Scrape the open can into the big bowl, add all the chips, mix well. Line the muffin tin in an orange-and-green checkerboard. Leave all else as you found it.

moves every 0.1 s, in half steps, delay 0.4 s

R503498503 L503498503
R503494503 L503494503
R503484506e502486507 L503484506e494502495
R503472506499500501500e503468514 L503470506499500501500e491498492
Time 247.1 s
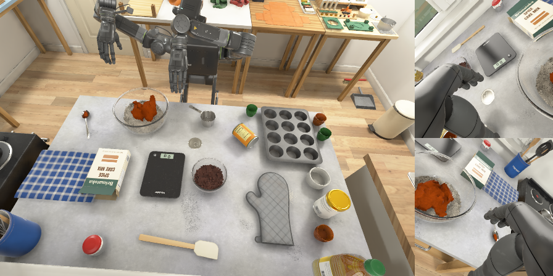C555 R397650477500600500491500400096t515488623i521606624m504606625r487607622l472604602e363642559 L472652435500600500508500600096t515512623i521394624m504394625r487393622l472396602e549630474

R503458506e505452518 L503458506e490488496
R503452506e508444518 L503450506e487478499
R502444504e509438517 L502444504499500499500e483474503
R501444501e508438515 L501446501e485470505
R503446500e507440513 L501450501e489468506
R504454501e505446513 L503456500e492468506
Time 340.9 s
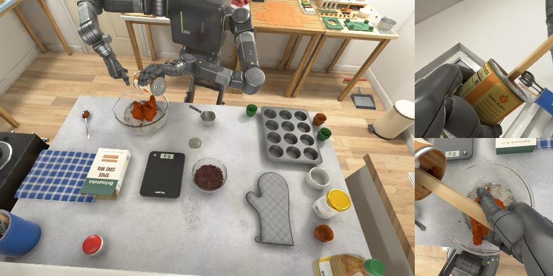C555 R422657446566569529474558422000t565598575i523544558m505545553r487542547l472538545e367610525 L447641410459547422552582523058t518490624i520416624m504419626r487418621l473414609e558651439

R490506485454508540500 L503500503533494482500
R488502483454508540500 L503498503533494482500e474458489
R490500482454508537500 L503498503533494482500
R490498482454510537500 L504498501532494481500
R488496483456510535500 L504500504532494481500
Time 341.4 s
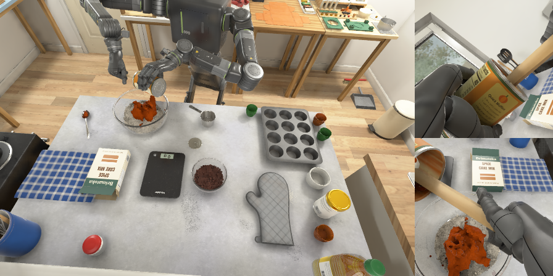C555 R418660440541591492455513412000t565598576i523544558m505545553r487542547l472538545e365608532 L448643411472573438562563547058t518490624i520416624m504419626r487418621l473414609e552642435

R487492482456510535500 L504498504531494482500
R487490482456510535500e504524479 L504498504532496484500
R488488483456510535500 L504498501532496484500
R488484483456508535500 L503498503531496482500
R488482483456508535500 L503498503531494482500
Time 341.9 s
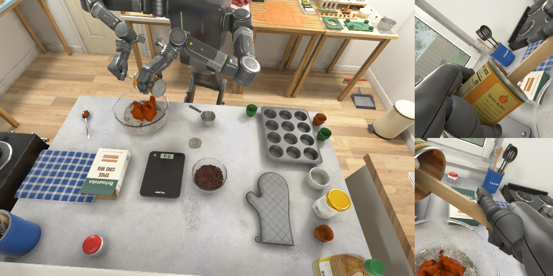C555 R414660435512589456452466419000t565597576i523544558m505545553r487542547l472538545e364614531 L449644412488591460567537564058t518490624i520416624m504419626r487418621l473414609e546634434

R488482486456508535500 L504498504531494482500e468474502
R490482488456508532500 L504500504532496484500i500524497m501512497l499502501
R491482497467504524500 L503498503522498488500
R492490512483498509500
R477492530496496499500
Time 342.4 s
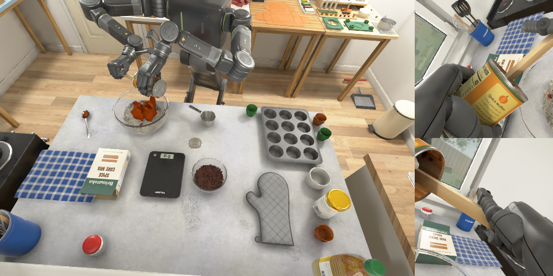C555 R409656430486566426465427442000t566597576i523544558m505545553r487542547l472538545e365621527 L450645413504599486568508573057t517490624i520416624m504419626r487418621l473413609e538629434

R456498547499498499500 L506496503
R437504556e476500595
R428506556499500501500e483502602
R428504553499500501500e489500602 L501498501503500500500
R428502553
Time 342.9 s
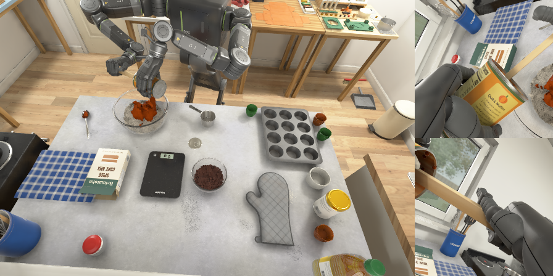C555 R403654433481552417473416453000t565598576i523544558m505545553r487542547l472538545e363624534 L450645413509599496567497574057t517490624i520416624m504419626r487418621l472413610e535627434

R442500541487502507500 L503498500508498494500
R462492519471504519500 L506500500518496487500
R480484501458506527500 L504498501529496481500e463470507
R490480493454506531500 L503498500533498479500e465456508
R491478495451506531500 L501496501532498478500e459450511
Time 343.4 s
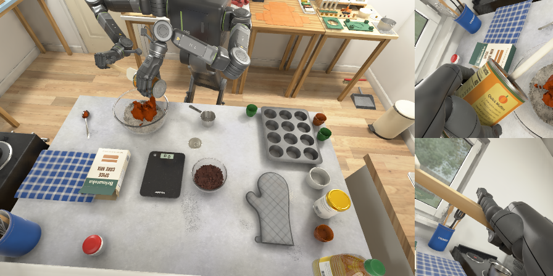C555 R385655446479549416474414456000t565598576i523544558m505545553r487542547l472538545e361625558 L450645414510599498567494574057t517490624i520416624m504419626r487418621l472413610e535627434

R494476500450504533500 L503496503532496478500e454450514
R496478504460504525500 L504494504525496482500
R502488504478502515500 L506496503514498491500
hold
R504496501
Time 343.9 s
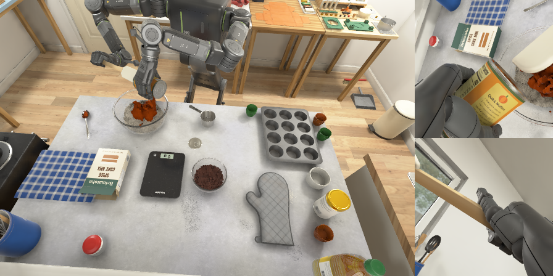C555 R381649445468508406498400493000t565598576i523544558m505545553r487542547l472538545e361630549 L451645415528593524561463570057t517490624i520416624m504419626r487418621l472413610e525617437

L504496501
hold
hold
hold
Re500512508
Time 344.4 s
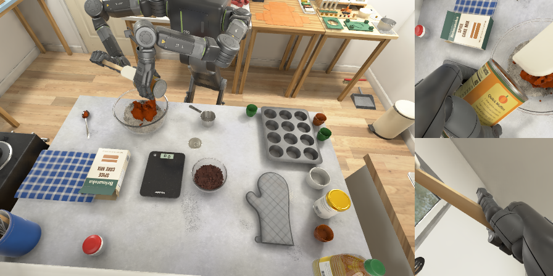C555 R381648446467496406504400502000t565598576i523544558m505545553r487542547l472538545e361632546 L451644415531590530559457568057t517490624i520416624m504419626r487418621l472413610e523615437

Re500522517
Re501530525
Re502530524
Re503528520
Re503524517
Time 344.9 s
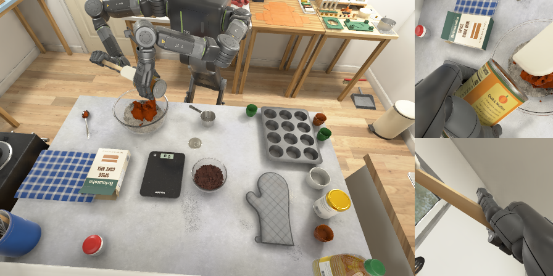C555 R380648446467497406504400502000t565598576i523544558m505545553r487542547l472538545e361634548 L451645415531590530559457568057t517490624i520416624m504419626r487418621l472413610e523615437

Re505526518
Re505526518
hold
Re503514508
hold
